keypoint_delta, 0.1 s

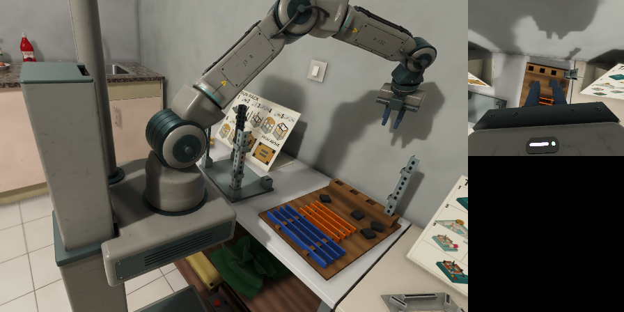R 531 236 780, 24 92 29, 77 0 -64, 24. Base. Camera 604, 5 47 88, 99 -11 0

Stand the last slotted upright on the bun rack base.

R547511481515498497507498489 B500500500
